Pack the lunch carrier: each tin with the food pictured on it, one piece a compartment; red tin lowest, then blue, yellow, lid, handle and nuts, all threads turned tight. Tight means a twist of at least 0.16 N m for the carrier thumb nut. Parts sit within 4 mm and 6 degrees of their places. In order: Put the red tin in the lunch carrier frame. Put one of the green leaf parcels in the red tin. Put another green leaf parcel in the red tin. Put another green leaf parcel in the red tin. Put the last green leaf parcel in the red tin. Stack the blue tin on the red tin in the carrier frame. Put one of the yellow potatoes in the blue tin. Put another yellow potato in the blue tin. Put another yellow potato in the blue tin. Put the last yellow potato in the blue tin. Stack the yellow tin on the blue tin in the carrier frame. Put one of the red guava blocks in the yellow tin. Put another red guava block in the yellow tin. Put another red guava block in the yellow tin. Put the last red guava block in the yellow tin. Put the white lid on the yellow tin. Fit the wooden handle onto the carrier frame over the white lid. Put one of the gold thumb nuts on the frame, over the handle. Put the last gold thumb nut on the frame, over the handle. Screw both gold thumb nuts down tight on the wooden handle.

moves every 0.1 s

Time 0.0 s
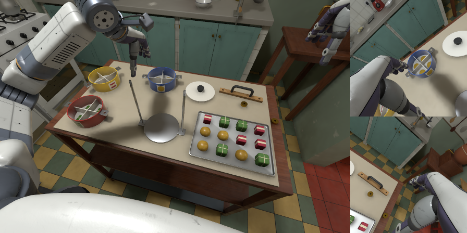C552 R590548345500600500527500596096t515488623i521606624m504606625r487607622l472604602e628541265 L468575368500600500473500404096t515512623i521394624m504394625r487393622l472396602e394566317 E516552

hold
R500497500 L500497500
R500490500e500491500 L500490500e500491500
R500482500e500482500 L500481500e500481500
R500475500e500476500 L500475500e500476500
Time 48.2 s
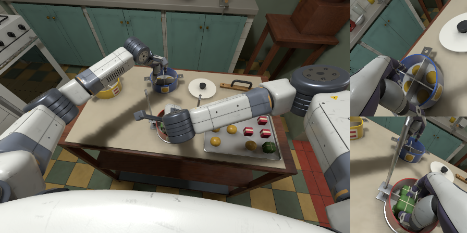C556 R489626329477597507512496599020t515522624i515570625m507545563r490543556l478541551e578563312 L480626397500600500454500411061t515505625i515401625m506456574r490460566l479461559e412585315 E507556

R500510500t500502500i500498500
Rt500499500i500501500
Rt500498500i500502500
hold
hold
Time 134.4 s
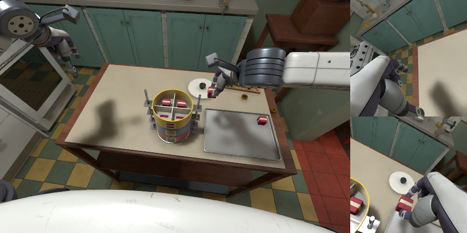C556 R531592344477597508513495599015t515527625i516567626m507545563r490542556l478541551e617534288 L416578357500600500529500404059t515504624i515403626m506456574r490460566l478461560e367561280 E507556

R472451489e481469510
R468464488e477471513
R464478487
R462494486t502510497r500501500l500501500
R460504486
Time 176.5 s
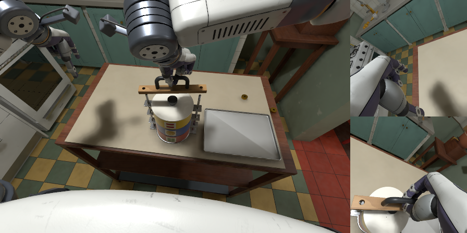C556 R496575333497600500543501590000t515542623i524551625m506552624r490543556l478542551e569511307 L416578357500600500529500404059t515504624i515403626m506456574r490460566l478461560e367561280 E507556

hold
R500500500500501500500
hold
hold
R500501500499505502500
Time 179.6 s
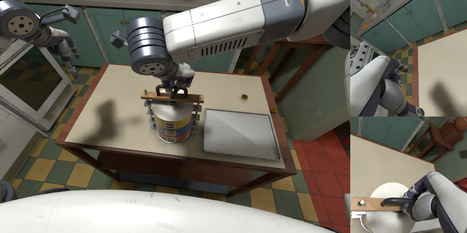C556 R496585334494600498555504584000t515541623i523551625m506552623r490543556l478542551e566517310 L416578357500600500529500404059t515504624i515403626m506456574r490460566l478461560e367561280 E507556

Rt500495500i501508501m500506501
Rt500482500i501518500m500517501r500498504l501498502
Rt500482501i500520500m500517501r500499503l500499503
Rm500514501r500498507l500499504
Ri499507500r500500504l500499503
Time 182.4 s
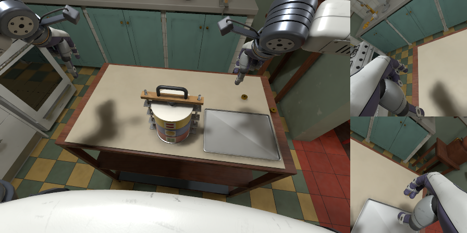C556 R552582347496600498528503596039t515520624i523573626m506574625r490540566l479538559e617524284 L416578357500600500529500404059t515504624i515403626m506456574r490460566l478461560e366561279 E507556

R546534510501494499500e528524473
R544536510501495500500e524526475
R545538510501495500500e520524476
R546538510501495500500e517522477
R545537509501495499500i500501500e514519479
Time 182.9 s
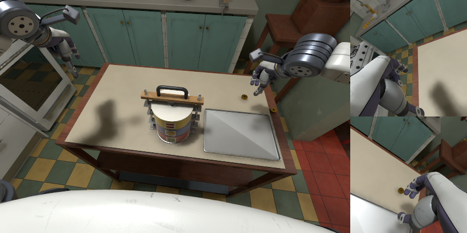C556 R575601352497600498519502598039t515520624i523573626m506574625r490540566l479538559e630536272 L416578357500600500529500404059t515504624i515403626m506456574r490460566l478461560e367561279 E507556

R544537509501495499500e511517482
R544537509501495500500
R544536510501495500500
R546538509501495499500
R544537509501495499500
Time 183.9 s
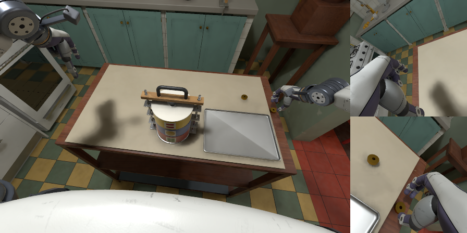C556 R616636361499600500503500600040t515520624i523574626m506574625r490540566l479538559e634550265 L416578357500600500529500404059t515504624i515403626m506456574r490460566l478461560e367561279 E507556

R507514502500499500500
hold
hold
hold
hold
R499507499
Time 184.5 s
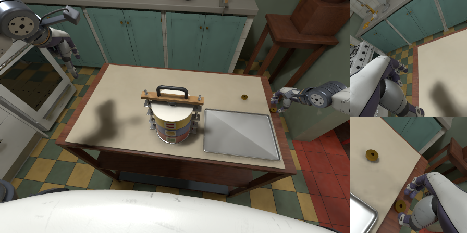C556 R618639362499600500502500600040t515519624i523574626m506575625r490540566l479538559e633551267 L416578357500600500529500404059t515504624i515403626m506456574r490460566l478461560e367561280 E507556

R499514499500500499500
R499518499
R500515500
R500510501
hold
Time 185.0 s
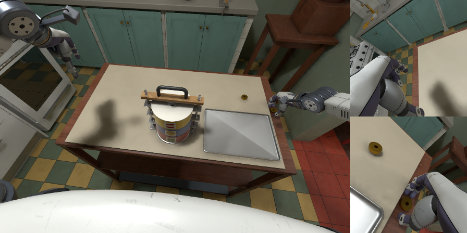C556 R618646361500600500502500600040t515519624i523574626m506575625r490540566l479538559e632554268 L416578357500600500529500404059t515504624i515403626m506456574r490460566l478461560e367561279 E507556

hold
Rt500505500i501495500m500495500
hold
Ri500495500
R500501499t500503500i500494500m500495500
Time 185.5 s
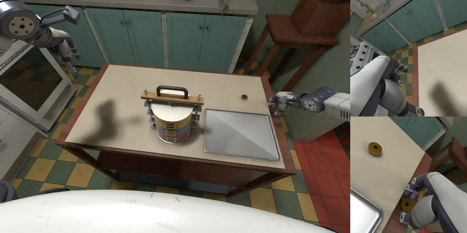C556 R618646362500600500502500600032t515523624i524571626m506570625r490540566l479538559e632554269 L416578357500600500529500404059t515504624i515403626m506456574r490460566l478461560e367561280 E507556

Rt500503500m500495500
Rt500503500i500494500
Rt500504500i500494500m500495500
Rt500499500i500493499m500498500
Ri500493499m500501500
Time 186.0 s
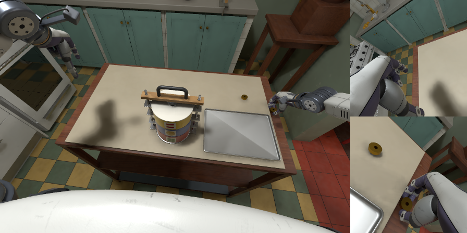C556 R618646362500600500502500600024t515525624i524564626m506565626r490540566l479538559e632554269 L416578357500600500529500404059t515504624i515403626m506456574r490460566l478461560e367561280 E507556

Rt500503499i499498499m500499499
Rt500510498i499498499m500496499r500500499l500501499
Rt501514497i499496498m500494498r500500497l501500497
Rt501512498i499495499
R500499500t501510498r500500497l501500497
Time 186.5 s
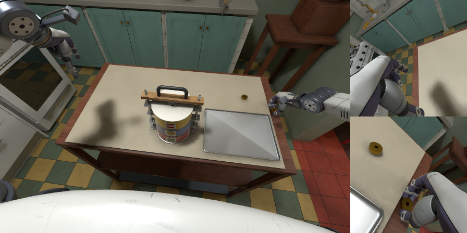C556 R618646362500600500502500600022t515527624i524563625m506564625r490540563l479539557e632554269 L416578357500600500529500404059t515504624i515403626m506456574r490460566l478461560e367561280 E507556

R500496500t501509498r500500497l501500497
R500490500t501508499i499495499m500496499
R500485501t501507499i499496499r500500497l500501498
R500483500
R500485500r500501498
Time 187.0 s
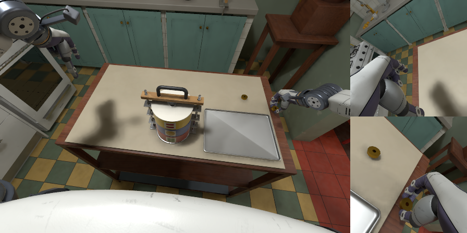C556 R618641361500600500502500600022t515526625i524563626m506564625r491540559l479540553e633553267 L416578357500600500529500404059t515504624i515403626m506456574r490460566l478461560e367561280 E507556

R500490500l500501499
R500497500e500496501
Rr499501499l500501499
hold
hold
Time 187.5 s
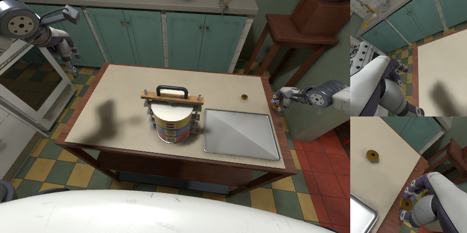C556 R617638361500600500502500600022t515526625i524563626m506564625r490541558l479541552e633551266 L416578357500600500529500404059t515504624i515403626m506456574r490460566l478461560e367561280 E507556

R498489499
R493478499500499500500
R478470497501498500500
R463468494500497500500
R453466493500496500500e501488497
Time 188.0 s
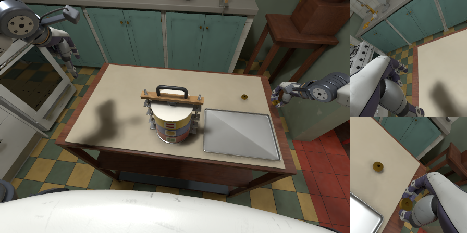C556 R609628360500600500500500600022t515526625i524563626m506564625r490542558l479541552e634548263 L416578357500600500529500404059t515504624i515403626m506456574r490460566l478461560e367561280 E507556

R452467493500496500500t500509498m500496498r500501499e499486501
R452468492500496500500t500510498
R452468492500495500500t501511497i500495499m500495498r500501498l500501499
R452467493500495501500
R451467492499496501500r500501499
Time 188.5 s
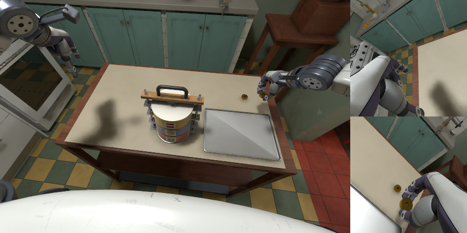C556 R585611356500600501492499600022t515527624i524563626m506564625r490542556l478542551e633541265 L416578357500600500529500404059t515504624i515403626m506456574r490460566l478461560e367561280 E507556

R451466492499496501500e491485516
R451467492500496500500e490483517
R452468493500495500500e488481518
R452468492500495500500e485480520
R453467493500496501500
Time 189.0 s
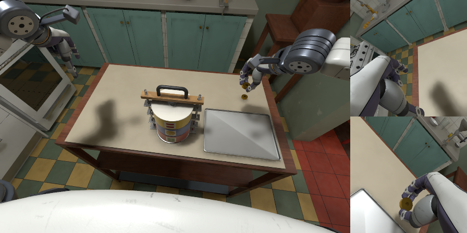C556 R563596352500600501485499599022t516527624i525563626m506564625r490543556l478542551e628533274 L416578357500600500529500404059t515504624i515403626m506456574r490460566l478461560e367561280 E507556

R451467492500496501500
R451468492500496501500
R451468493500495500500
R450472493500495500500e472477524
R448478492500496500500e468477525
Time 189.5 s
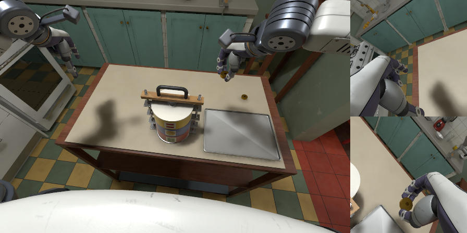C556 R536579348499600501477499597022t516527624i525563626m506564625r490543556l478542551e616523285 L416578357500600500529500404059t515504624i515403626m506456574r490460566l478461560e367561280 E507556

R445485491500496501500e464481526
R443492491500496501500e462486527
R442497491500496501500t501507499i499497499e458488527
R442499491500496500500
R442500491500495500500m499496499r500500501l500499501
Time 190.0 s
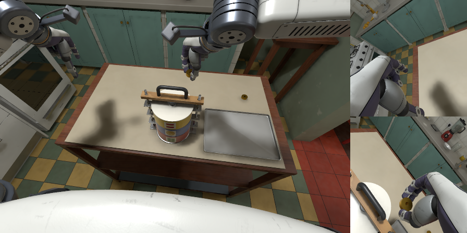C556 R507574343498600501470499596022t516526625i524563626m506564625r490543556l478542551e596515299 L416578357500600500529500404059t515504624i515403626m506456574r490460566l478461560e367561280 E507556

R442500490500495500500
R442500490500496501500e451495518
R444501491500496501500e451496515
R451505492500496501500e457499512
R463510494500497501500
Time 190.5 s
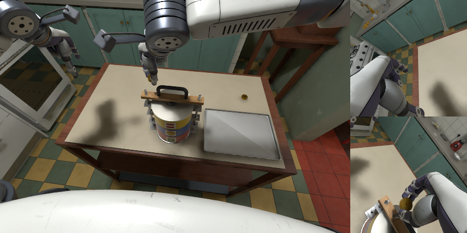C556 R479575338498600500463499593022t516526625i524563626m506564625r490543557l478541552e572514308 L416578357500600500529500404059t515504624i515403626m506456574r490460566l478461560e367561280 E507556

R480516497t500507498m500496498
R494519500501499500500
R501515500500499500500
hold
hold
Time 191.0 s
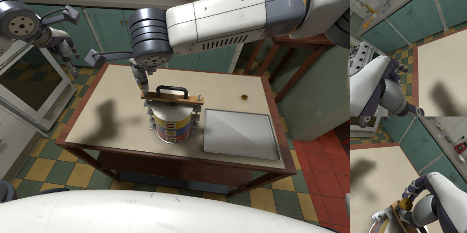C556 R474582337498600500461499592022t516526624i524563626m506564625r490543557l478541552e567517310 L416578357500600500529500404059t515504624i515403626m506456574r490460566l478461560e367561279 E507556

hold
R500503500500500501500
R501507500499500502500
R501510500
R501509500500500501500
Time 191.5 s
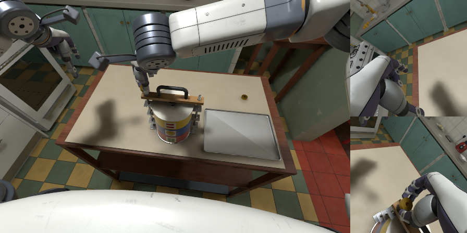C556 R474584338496600499461499592022t516526624i524563626m506564625r490543557l478541552e568519311 L416578357500600500529500404059t515504624i515403626m506456574r490460566l478461560e367561280 E507556

R500509499
R499509500
R499507500
R500503500
Rt500509498
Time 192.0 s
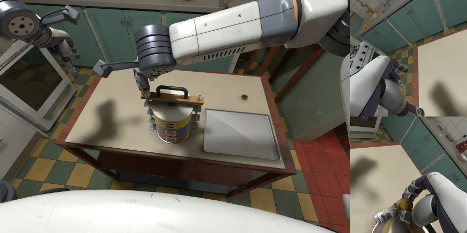C556 R474588337495600500461498592022t515526624i524562626m506564625r490543557l478541552e567521312 L416578357500600500529500404059t515504624i515403626m506456574r490460566l478461560e367561280 E507556

Rt500508498
hold
Rt500504499i500499499m500498499
Rt501500500i500499500m500499500
Rt500498500i500502500m500502500
Rt500496500i500504500m500504500
Rt500494500i500511500m500508500r500500502l500500502
Rt500495500i500509500r500498504l501498503
Rt500499500i500505500r500500504l501498503
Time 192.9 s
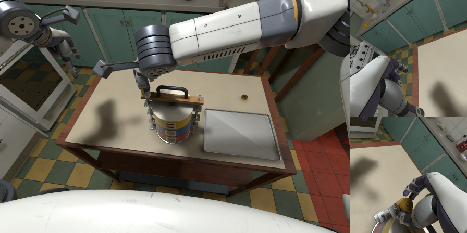C556 R474588337495600500461499592036t515520624i524572626m506571625r490542559l478541554e568521311 L416578357500600500529500404059t515504624i515403626m506456574r490460566l478461560e367561280 E507556

Rm501501500r500498505l501499503
Rr500499504
Rl500500502
Rr500500502l500500502
hold
Rr500499501l500500502
R500498500
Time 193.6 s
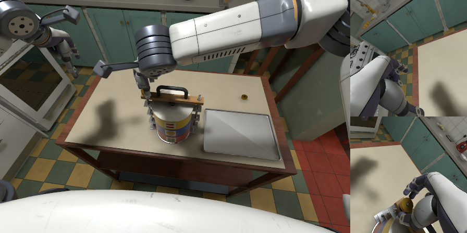C556 R474588337495600500461499592036t516521624i524572626m507572625r490541565l478539558e568521311 L416578357500600500529500404059t515504624i515403626m506456574r490460566l478461560e367561280 E507556

R500489500
R503478501e504486494
R517470506500499500500e518484490
R532468512500497499500m500501500e534487487
R546474517500496500500e546495485
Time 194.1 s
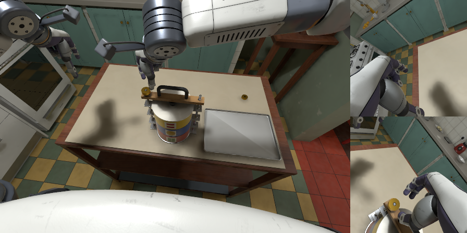C556 R480577340496600500459498591037t516521624i524572626m507572625r490540566l478539559e575516308 L416578357501600500529500404059t515504624i515403626m506456574r490460566l478461560e367561280 E507556

R553482520500495500500e549501483
R556490521499495499500
R555494521499496499500
R555498520500496499500
R555500520500496500500e540513479
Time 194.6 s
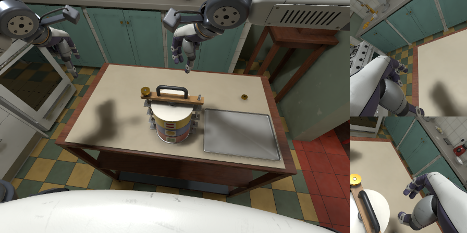C556 R507571350497600499452499588037t516521624i524572626m507573625r490540566l478539559e599520299 L416578357500600500529500404059t515504624i515403626m506456574r490460566l478461560e367561280 E507556

R555503521500495500500
R554507521500495499500t499499500i499501500
R552517520500495499500
R549525519501495499500i500501500
R544534516501496499500e520523487
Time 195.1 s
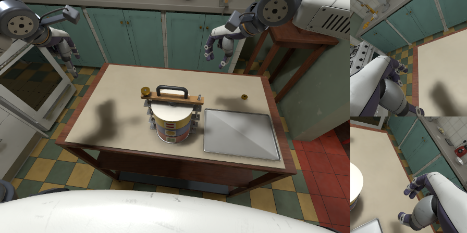C556 R534578360497600499445499584038t515520624i523573626m507573625r490540566l478539559e615530290 L416578357500600500529500404059t515504624i515403626m506456574r490460566l478461560e367561280 E507556

R540539515500496499500m500501500e515522490
R539543515500496499500e513524491
R539544515500495500500e511525492
R540543515501495500500
R539542514501496499500
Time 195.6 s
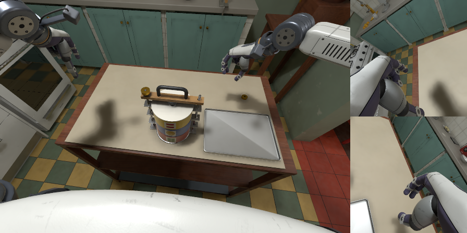C556 R555598368498600499439499579039t515520624i524574626m507574625r490540566l478539559e621542285 L416578357500600500529500404059t515504624i515403626m506456574r490460566l478461560e367561279 E507556

R539543514500496499500
R538541514500495499500
R539543515501495499500
R539543515501495499500t500499500i500501500e496524503
R539543515500496500500e493524505
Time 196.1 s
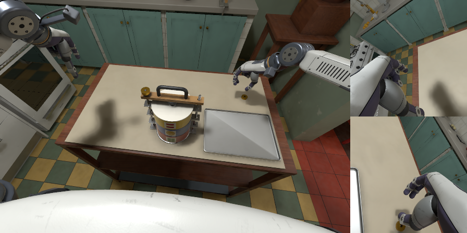C556 R572618375499600500433500574039t515520624i524574626m507574625r490540566l478539559e621555285 L416578357500600500529500404059t515504624i515403626m506456574r490460566l478461560e367561280 E507556

R536540514501496500500
R526534510501497499500
R515526505
R505514502500499499500
R502505501
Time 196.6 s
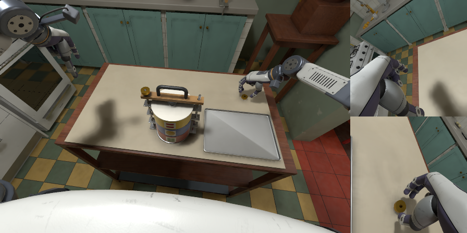C556 R586635380500600500429500571040t515519624i524574626m507574625r490540566l478539559e617565288 L416578357500600500529500404059t515504624i515403626m506456574r490460566l478461560e367561280 E507556

hold
hold
hold
R499507500
R499514500
R499518499
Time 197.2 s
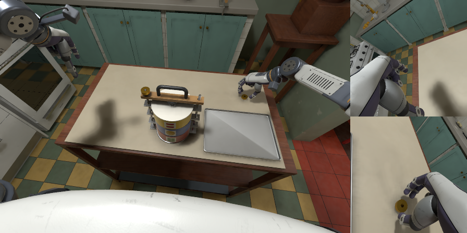C556 R586638380500600500429500571040t515519624i524574626m507574625r490540566l478539559e616566288 L416578357500600500529500404059t515504624i515403626m506456574r490460566l478461560e367561280 E507556

R500515500
R501510500
hold
hold
Rt500505500i500494500m500495500
